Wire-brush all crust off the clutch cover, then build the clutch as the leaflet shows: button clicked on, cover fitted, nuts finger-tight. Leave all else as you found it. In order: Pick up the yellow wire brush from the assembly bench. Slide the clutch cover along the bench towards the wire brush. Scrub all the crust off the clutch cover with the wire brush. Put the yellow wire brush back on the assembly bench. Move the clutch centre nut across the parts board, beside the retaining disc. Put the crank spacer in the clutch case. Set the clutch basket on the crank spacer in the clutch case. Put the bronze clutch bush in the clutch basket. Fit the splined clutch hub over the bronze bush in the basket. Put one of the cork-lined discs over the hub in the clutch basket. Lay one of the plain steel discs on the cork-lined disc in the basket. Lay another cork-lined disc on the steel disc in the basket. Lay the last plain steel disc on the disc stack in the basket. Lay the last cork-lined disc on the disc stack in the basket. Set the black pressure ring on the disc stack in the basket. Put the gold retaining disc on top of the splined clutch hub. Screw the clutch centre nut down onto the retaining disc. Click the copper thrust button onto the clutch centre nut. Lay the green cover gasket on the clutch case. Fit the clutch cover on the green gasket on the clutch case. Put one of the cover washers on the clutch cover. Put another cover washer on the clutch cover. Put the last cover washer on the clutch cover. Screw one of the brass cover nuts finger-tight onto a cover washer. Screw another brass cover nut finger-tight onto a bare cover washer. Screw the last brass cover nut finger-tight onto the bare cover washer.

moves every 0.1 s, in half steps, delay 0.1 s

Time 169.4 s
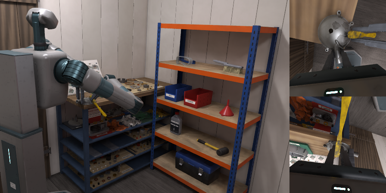C515 R405640711444571542440500420021e489614615 L383644705500600500590500457026e310540727

R513524484
R482482507
R480460511
R496462500502500500500
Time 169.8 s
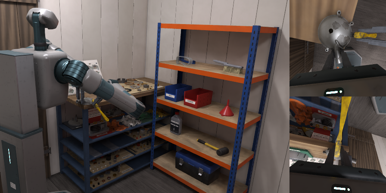C515 R409645708443570542440500420021e491617610 L383644705499600501590501457026e310540727

R516472491508502506500 L500498498500506500500
R524482489514506514500
R524494495521510523500 L498498498500504500500
R518504501527514529500 L498498498500504500500
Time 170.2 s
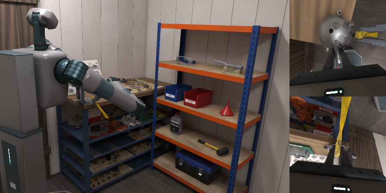C515 R410640708442567545439501421021e492616607 L383644705500600500589500455026e310540727

R516510505531516531500 L496498498500504500500
R516510505531516533500 L496498498500504500500
R518510505531516533500 L496498500500504500500
R520510505531516531500 L496498500500504500500
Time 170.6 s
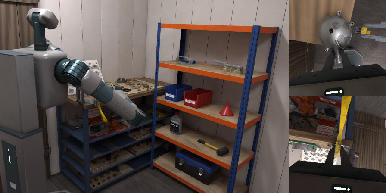C515 R413641709435546561432502426021e491627592 L383644705500600500588500453026e309540727

R520512505533516531500 L498498500500504500500
R518510507531516529500 L498498500500504500500
R510510512523514523500
R495506520516510515500
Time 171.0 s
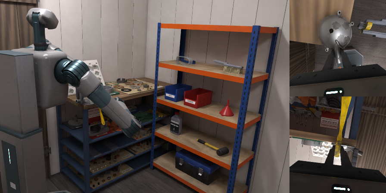C515 R416643710435520573425501433021e485637579 L382644705500600500587500451026e309540727

R483504525508504508500 L498498498
R481496523
R483472517
R490452510
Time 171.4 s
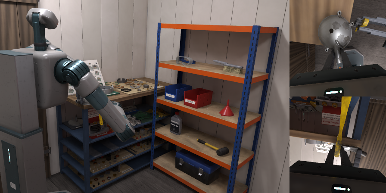C515 R415645714437510577423500436021e477643580 L382644705500600500587500450026e309540727

R494478502e516486515
R498526496e490508500
R500564492
R500568492
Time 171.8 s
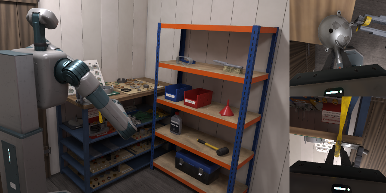C515 R414642715437511577423500437021e480641582 L382644705500600501587500452026e309540727

R498524496
R494468502
R494430506
R492424506
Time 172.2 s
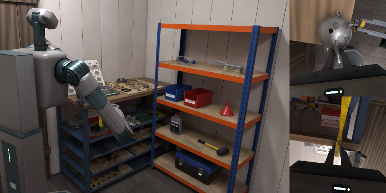C515 R414648715437510577423500437021e476644580 L382644705500600501587500451026e309540727

R494472502
R498524498
R500564492
R500568492
